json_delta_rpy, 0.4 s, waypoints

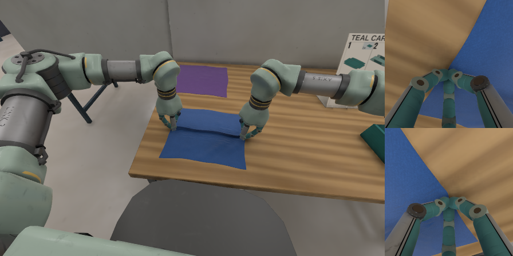R 492 -134 823, -1 0 -100, -88 -47 0, 0, tips 0 -6 147, 5 4 148, -9 5 147. L 498 154 823, 0 0 -100, 85 -53 0, 0, tips 0 5 147, 5 -4 148, -10 -5 147. Base. Head 9 49. Camera 104 12 1278, 65 10 -75, 15 -99 0

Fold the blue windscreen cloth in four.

{"right": {"position": {"x": 0.0, "y": -0.3, "z": 56.9}, "rotation": {"roll": 0.0, "pitch": -0.1, "yaw": 0.0}, "grip": 0.18, "thumb": {"thumb_x": 0.0, "thumb_y": 21.8, "thumb_z": -13.5}, "index": {"index_x": -27.4, "index_y": -16.4, "index_z": -21.9}, "middle": {"middle_x": 27.4, "middle_y": -15.1, "middle_z": -19.7}}, "left": {"position": {"x": -0.3, "y": 0.1, "z": 56.9}, "rotation": {"roll": 0.0, "pitch": -0.1, "yaw": 0.0}, "grip": 0.18, "thumb": {"thumb_x": 0.0, "thumb_y": -21.8, "thumb_z": -13.9}, "index": {"index_x": -27.5, "index_y": 17.1, "index_z": -22.9}, "middle": {"middle_x": 27.1, "middle_y": 15.5, "middle_z": -19.7}}, "base": {"forward": 0.0, "left": 0.1, "turn_left": 0.0}, "head": {"pan": 0.2, "tilt": 0.0}}
